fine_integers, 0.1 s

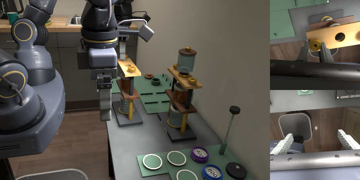R 303 -321 272, 0 0 -100, 0 -100 0, 110. L 415 67 237, 0 0 -100, -23 -97 0, 27. Base. Camera 276 -711 503, 22 86 -47, 97 -22 4
30285,-32103,27184,31412,2,-32,11000,41502,6678,23712,31202,-3629,-5,2652,0,0,0

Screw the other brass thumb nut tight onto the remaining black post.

30296,-32110,27183,31407,2,-18,11000,41589,6732,23557,30742,-6470,-21,1865,15,-12,4
